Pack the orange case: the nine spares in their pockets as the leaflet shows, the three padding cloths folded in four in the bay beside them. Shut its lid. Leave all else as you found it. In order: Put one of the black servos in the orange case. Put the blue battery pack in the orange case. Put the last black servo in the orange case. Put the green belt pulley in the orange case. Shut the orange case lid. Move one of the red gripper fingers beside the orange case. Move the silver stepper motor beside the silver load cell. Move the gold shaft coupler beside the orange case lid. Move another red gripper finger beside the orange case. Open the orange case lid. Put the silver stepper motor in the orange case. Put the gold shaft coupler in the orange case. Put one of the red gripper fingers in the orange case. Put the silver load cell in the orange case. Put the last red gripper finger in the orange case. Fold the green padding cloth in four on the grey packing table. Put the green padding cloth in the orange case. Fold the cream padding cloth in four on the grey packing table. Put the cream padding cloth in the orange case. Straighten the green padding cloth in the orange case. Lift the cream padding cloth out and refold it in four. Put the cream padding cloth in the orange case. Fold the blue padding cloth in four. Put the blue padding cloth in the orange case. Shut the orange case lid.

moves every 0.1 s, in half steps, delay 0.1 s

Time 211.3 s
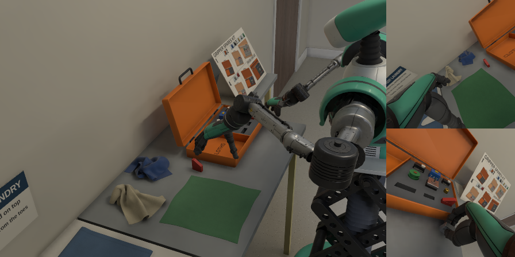C531 R573751682490599513433484573007t515536624i525557625m506558625r491540559l479539553e664667685 L505693537499600500590500457096t515512623i521394624m504394625r487393622l472396602e567646450

R500468500
R500458500r500501499l500501499
R500448500
R498444499500498500500
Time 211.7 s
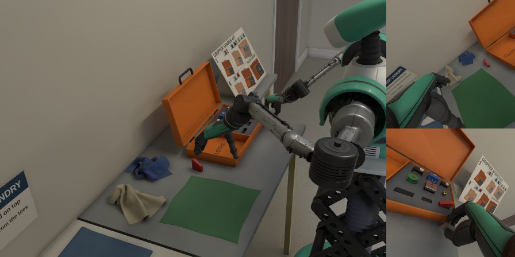C531 R572746682490599513433484573007t515536624i525557625m506558625r490540557l479540552e666664685 L505693537499600500590500457096t515512623i521394624m504394625r487393622l472396602e567646450

R485446496500492500500r500501499l500501499
R472458490498484499500
R452472486498478496500
R439486483498472496500r500502499
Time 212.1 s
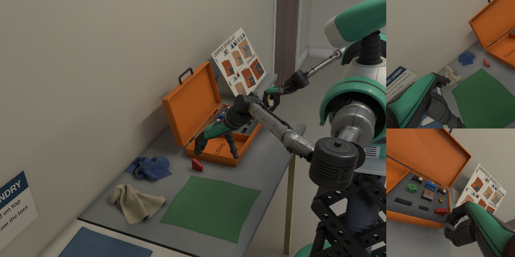C531 R570735681490599512429484569007t515536624i525557625m506558625r490542556l478542551e668661685 L505692537499600500590501457096t515512623i521394624m504394625r487393622l472396602e567646450

R430494481498468496500
R431500479498466496500
R437508481498472499500
R448516485498478499500
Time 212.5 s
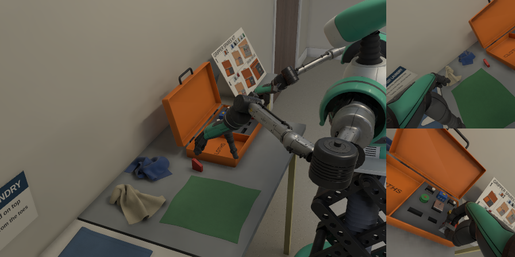C531 R556734677491599508416488553007t515536624i525557625m506558625r490543556l478542551e660666686 L505693537499600500590500457096t515512623i521394624m504394625r487393622l472396602e567646450

R462522489498488499500
R475522492500494500500
R488520495
R494514498
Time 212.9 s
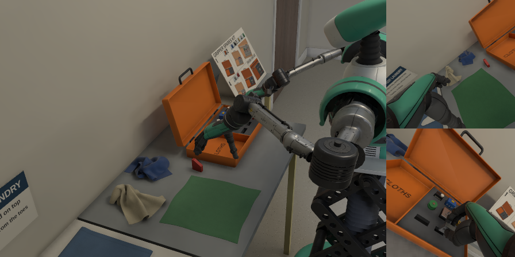C531 R548738675491599506411489544007t515536624i525557625m506558625r490543556l478542551e653671686 L505693537499600500590500457096t515512623i521394624m504394625r487393622l472396602e567646450

R497508500
hold
hold
hold
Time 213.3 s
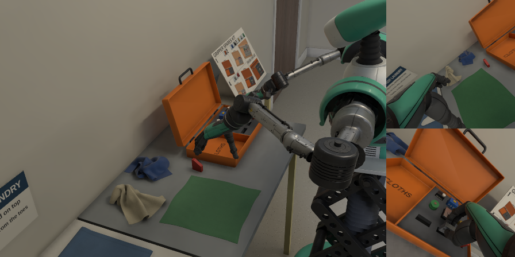C531 R547740674491599507411489544007t515536624i525557625m506558625r490543556l478542551e652672686 L505692537499600500590500457096t515512623i521394624m504394625r487393622l472396602e567646450

hold
R500500500498502499500
R500504500
R498508499500504497500
R500510500498506496500
R499510502e487500500
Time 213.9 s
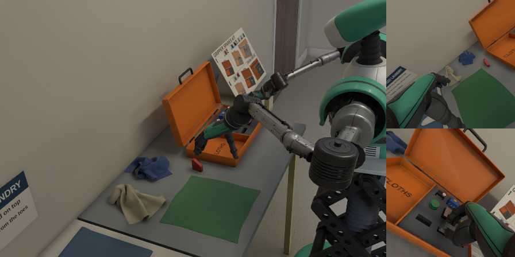C531 R547741674492599506411490545007t515536624i525557625m506558625r490543556l478542551e651672686 L505692537499600500590500457096t515512623i521394624m504394625r487393622l472396602e567646450

R499510502
R500512500501500498500
R501512498
R500512500
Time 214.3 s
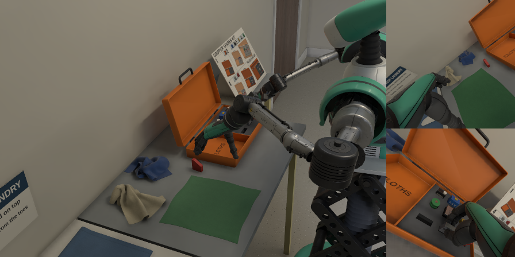C531 R547743674494600506412492547007t515536624i525557625m506558625r490543556l478542551e650673686 L505692537499600500590500457096t515512623i521394624m504394625r487393622l472396602e567646450

R500512500
R500512500
R500510500
R500506500
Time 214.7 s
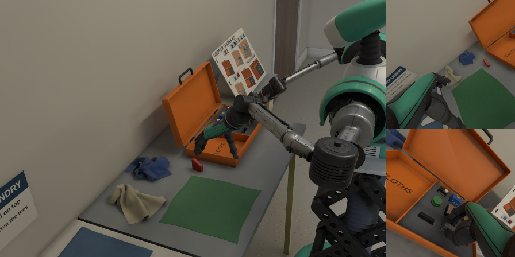C531 R547746674494600506412492547007t515536624i525557625m506558625r490543556l478542551e649674686 L505693537499600500590500457096t515512623i521394624m504394625r487393622l472396602e567646450

hold
R500500500
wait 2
Rt501513496m500494498
Rt500506498i499496499m500497499
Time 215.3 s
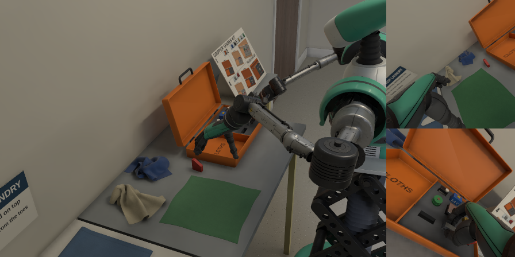C531 R547747674494600506412492547007t515536624i525557625m506558625r490543556l478542551e649674686 L505693537499600500590500457096t515512623i521394624m504394625r487393622l472396602e567646450

Rt500499500i500501500m499500500
Rm500501500
Rt500499500i500502500m500502500
Rt500499500i500502500m500503500
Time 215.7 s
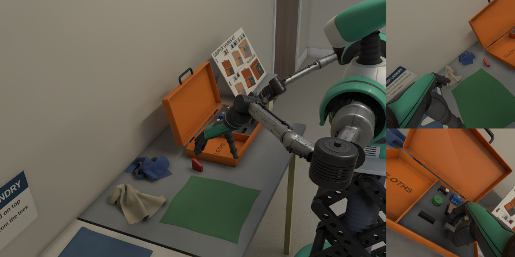C531 R547747674494600506412492547011t514534624i525559625m505559625r490543556l478542551e649674686 L505693537499600500590500457096t515512623i521394624m504394625r487393622l472396602e567646450

Rt500497500i500503500m500503500
Rt500496500i500504500m500503500
Rt501497500i500504500r500498504l500499503
hold
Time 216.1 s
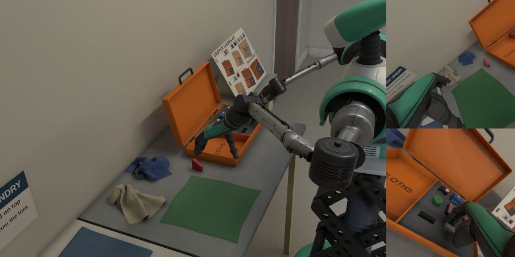C531 R547747674494600506412492547017t514531624i525562625m506563625r490543556l478542551e649674686 L505693537499600500590500457096t515512623i521394624m504394625r487393622l472396602e567646450

Ri499501500r500498507l501498506
Rm501501500r500500504l500499504
Rr500500504l500500503
Rl500500502
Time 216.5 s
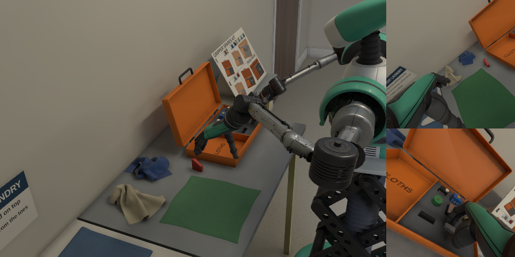C531 R547747674494600506412492547019t515530624i524564625m506564625r490541562l478540556e649674686 L505693537499600500590500457096t515512623i521394624m504394625r487393622l472396602e567646450

Rr500500502
Rr500500502
Rl501500501
R501492498r500499501
R501482498
R498466499r500499501l500499501
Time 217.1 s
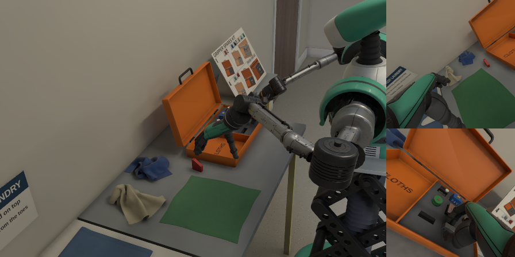C531 R547746674494600506412492547019t515530624i524564625m507564625r490541565l479540559e649674686 L505693537499600500590500457096t515512623i521394624m504394625r487393622l472396602e567646450

R495458496500496500500t500496500i500504500m500503500
R487456484500490500500m500504500
R478464471500484500500t500496500i500504500
R463476456500474497500
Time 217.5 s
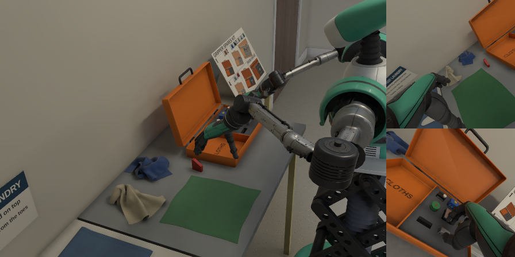C531 R545738672494600506410492543026t515527624i524567625m507567625r490540566l479539560e650672686 L505692537499600500590501457096t515512623i521394624m504394625r487393622l472396602e567646450

R456486447500468497500
R449494442500464497500
R448498438500462497500e447508492
R446500437500462497500e442506491
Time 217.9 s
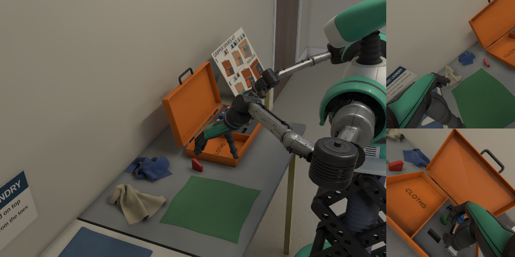C531 R536736662495600504403494522028t515525624i524568625m507568625r490540566l479539560e642674686 L505693537499600500590500457096t515512623i521394624m504394625r487393622l472396602e567646450

R446498437500462500500
R448500438500462500500
R448498438498462499500
R446498437500462497500
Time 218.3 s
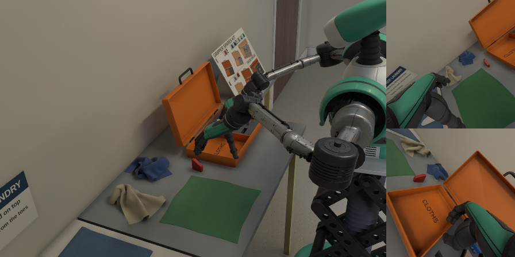C531 R525736649495600503400495495028t515525624i524568625m507568625r490540566l479539560e630675683 L505693537499600500590500457096t515512623i521394624m504394625r487393622l472396602e567646450

R446498437500462497500
R447498435501462498500
R446498437500462500500
R446498437498462499500
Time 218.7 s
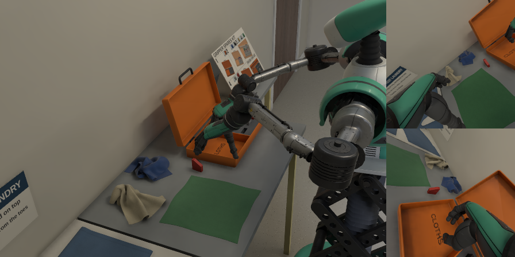C531 R514736636497600502405498469028t515525624i524568625m507568625r490540566l479539560e617677678 L505692537499600500590501457096t515512623i521394624m504394625r487393622l472396602e567646450

R448500438498462499500e432498454
R448500438501462498500
R446498437501462498500
R446498437500462497500
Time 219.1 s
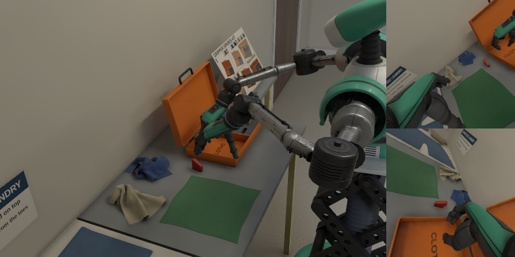C531 R503736624498600500417499445028t515525624i524568625m507568625r490540566l479539560e603677668 L505692537499600500590501457096t515512623i521394624m504394625r487393622l472396602e567645450

R446500437498462499500
R446502439500462500500
R451504443500466500500
R459508453501472498500
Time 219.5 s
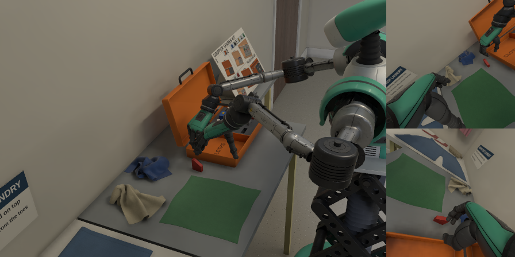C531 R492736611500600499434499425028t515525624i524568625m507568625r490540566l479539560e588677651 L505693537499600500590500457096t515512623i521394624m504394625r487393622l472396602e567646450

R470512462501480498500
R481514476502488501500
R491510489502494501500
R496508499
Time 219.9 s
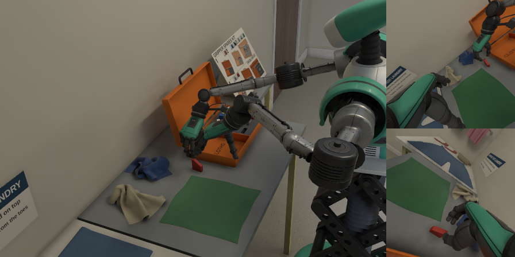C531 R486738604501600499444500417028t515525624i524568625m507568625r490540566l479539560e578673630 L505693536499600500590500457096t515512623i521394624m504394625r487393622l472396602e567646450

hold
hold
hold
R500498503
hold
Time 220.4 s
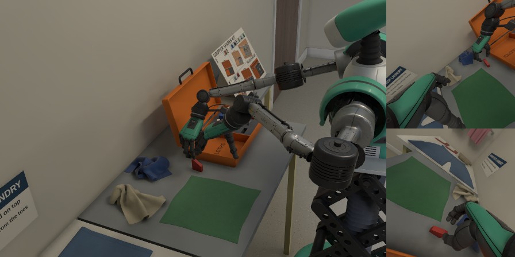C531 R486739604501600500445500417028t515525624i524568625m507568625r490540566l479539560e577671624 L505693537499600500590500457096t515512623i521394624m504394625r487393622l472396602e567645450

hold
R500504500500500503500
R500510500502500504500
R502520501503500505500
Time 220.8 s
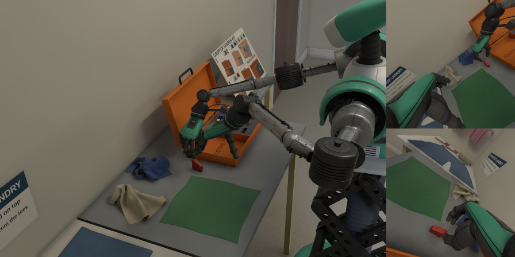C531 R486739604500600500445500417028t515525624i524568625m507568625r490540566l479539560e577672626 L505693537499600500590500457096t515512623i521394624m504394625r487393622l472396602e567645450

R502526501505500507500e509516523
R503532500505500507500e511518525
R502532501504500508500e509518521
R503532500504500508500e510520516
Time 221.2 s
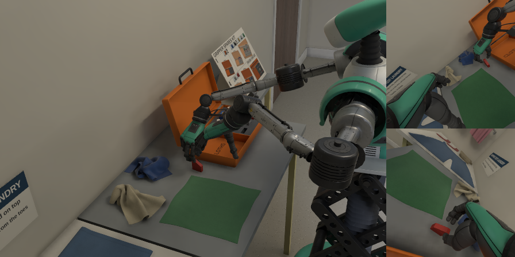C531 R486744604496600503445500417028t515525624i524568625m507568625r490540566l479539560e579675630 L505693537499600500590500457096t515512623i521394624m504394625r487393622l472396602e567646450

R502526501504500508500
R503522500505500507500
R500514500
hold
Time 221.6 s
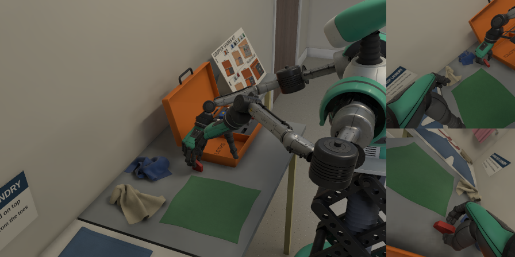C531 R486750605491599506445500417028t515525624i524568625m507568625r490540566l479539560e581679633 L505692537499600500590501457096t515512623i521394624m504394625r487393622l472396602e567646450

hold
hold
R502500501t500501500i500499500m500499500
Rt500505500i500495500m500495500
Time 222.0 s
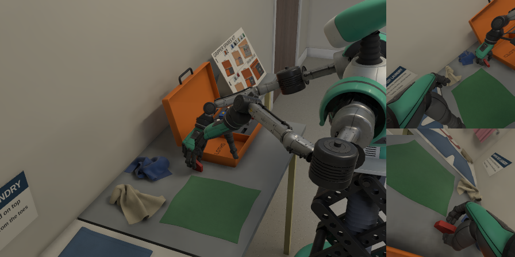C531 R486751604491599506445500417028t515525624i524568625m507568625r490540566l479539560e581679632 L505693537499600500590500457096t515512623i521394624m504394625r487393622l472396602e567646450

hold
Rt500505500i500495500m500495500
Rt500504500i500495500m500495500
Rt500504500i500495500m500495500
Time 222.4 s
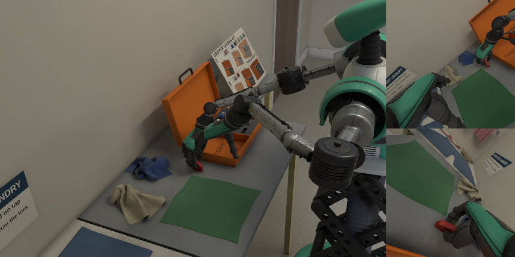C531 R486751605491599506445500417017t515531624i524563625m507563625r490540566l479539560e581679633 L505693537499600500590500457096t515512623i521394624m504394625r487393622l472396602e567646450

Rt500504500i500495500m500495500
Rt500504500i500494500m500495500
Rt500502499i500498499m500498499
Rt501508497i499497498m499497498r500500498l500501499
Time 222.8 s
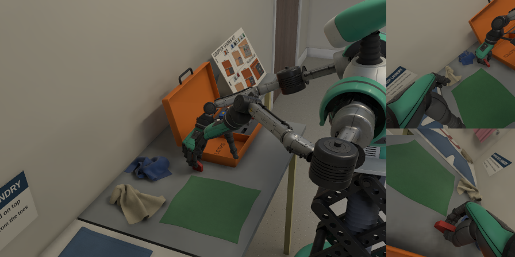C531 R486751604491599506445500417011t515532625i524558626m507558626r490540566l479539560e581679633 L505693537499600500590500457096t515512623i521394624m504394625r487393622l472396602e567646450

Rt501514495i499495498m499495497r500500497l501500497
Rt501515495i499494498m499494497
Ri499493498r500500497l501501497
Rm500493497r500500497l501500497
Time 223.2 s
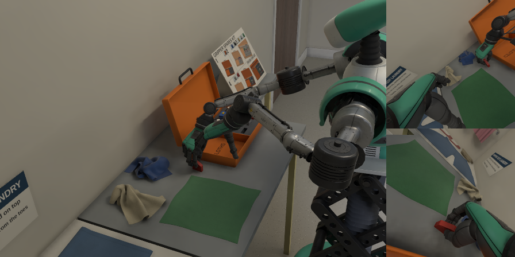C531 R486751604491599506445500417009t515534624i524559625m506558625r491540563l479539557e581679633 L505693537499600500590500457096t515512623i521394624m504394625r487393622l472396602e567646450

hold
Rr500500497l500500498
hold
Rr499500497l500500498
R500496500
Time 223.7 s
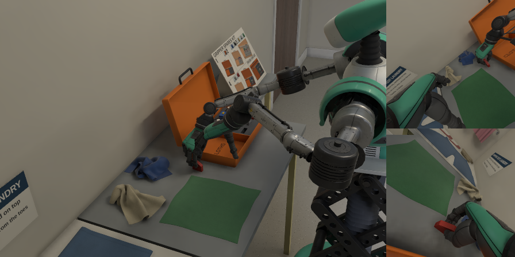C531 R486751604491599506445500417009t515534624i524558625m507558625r491540559l479540554e581679633 L505693537499600500590500457096t515512623i521394624m504394625r487393622l472396602e567646450

R500490500r499501498l500501498
R500482500
R502468501
R502456501r500501499l500501499
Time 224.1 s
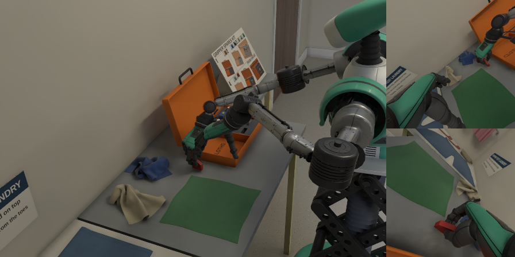C531 R486749604491599506445500417009t515534624i524558625m507558625r490541557l479541552e581679634 L505693537499600500590500457096t515512623i521394624m504394625r487393622l472396602e567646450

R503446505500502500500
R508444509500506500500
R517454517500514500500t502513496r500502499
R527466527500520500500
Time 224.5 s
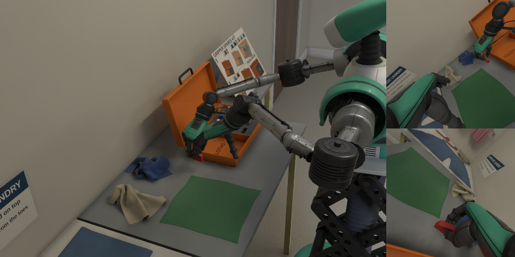C531 R487738606490599507442500418009t515534624i524558625m507558625r490541556l478541551e583676641 L505693537500600500590500457096t515512623i521394624m504394625r487393622l472396602e567646450

R538482539500528500500e540484580
R544490547499534502500e546482583
R549498551499538502500e550482578
R550500552497538500500
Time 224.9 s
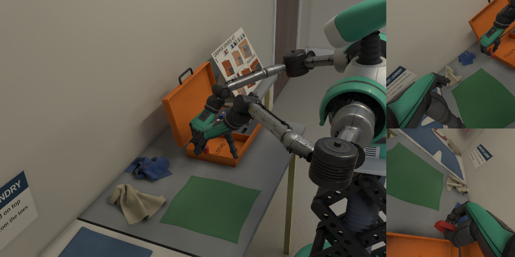C531 R495735614491599509427500432009t515534624i524558625m507558625r490543556l478541551e590672657 L505693537500600500590500457096t515512623i521394624m504394625r487393622l472396602e567646450

R550498552497538500500
R550498552498540499500
R550500552500540500500
R547500553500540500500
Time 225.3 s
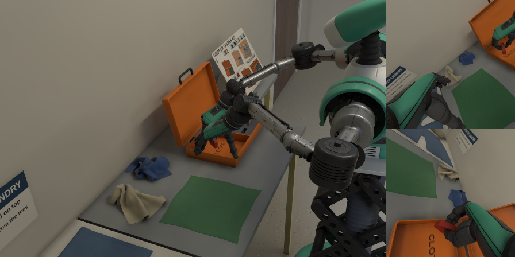C531 R505735624493599510411499454009t515534624i524558625m507558625r490543556l478541551e601670670 L505693537500600500590500457096t515512623i521394624m504394625r487393622l472396602e567646450

R547500553500540500500
R547500553498540499500
R549500554500538500500e547496529
R549500554500538500500
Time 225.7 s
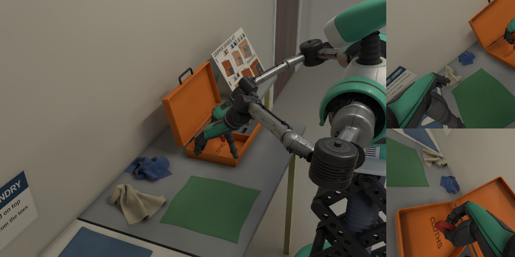C531 R515735635496599512402498480009t515534624i524558625m507558625r490543556l478541551e611670677 L505693537500600500590500457096t515512623i521394624m504394625r487393622l472396602e567646450

R550500552500540500500
R549500551500540500500
R547500553500538500500
R547500553500538500500
